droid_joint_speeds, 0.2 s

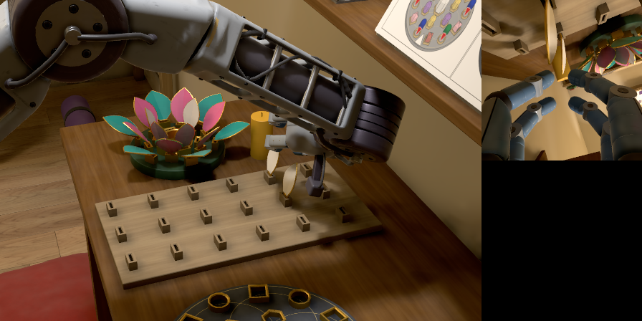R joints 93 45 79 61 77 168, 497 -656 108, 85 2 -52, 15 94 29, 15, tips 18 -15 146, 18 15 146, -18 15 147, -18 -15 147. Torso joints 198. Base. Camera -420 -248 678, 80 -29 -52, -34 -94 0

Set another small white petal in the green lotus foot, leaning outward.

[-0.04, 0.02, 0.01, 0.02, -0.04, -0.01, 0.89, 0.000, 0.000, 0.000, 0.000, 0.000, 0.000, 0.000, 0.000, 0.000, 0.000, 0.000, 0.000, 0.000, 0.000, 0.000, 0.00]
